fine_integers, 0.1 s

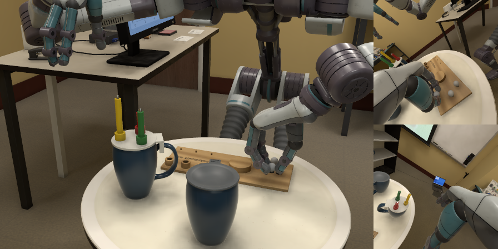R 645 -253 280, 0 0 -100, 100 0 0, 119, tips 21 -13 152, 30 130 154, 6 130 155. L 560 149 50, 0 0 -100, 4 100 0, 8, tips 22 -43 152, 34 -73 154, 8 -68 154. Camera 1346 269 474, -85 -35 -40, -38 93 1
64524,-25288,27994,22208,22211,-6,11900,2127,-1346,15195,2996,12958,15361,573,13026,15452,55977,14898,4996,623,31388,5,759,2173,-4264,15240,3353,-7308,15431,848,-6817,15350

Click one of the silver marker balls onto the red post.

64551,-25327,27963,22214,22210,1,11900,2126,-1344,15195,2996,12954,15362,572,13023,15453,57478,11667,8757,641,31402,31,0,2252,-5127,14993,3250,-6758,15259,851,-6421,15254
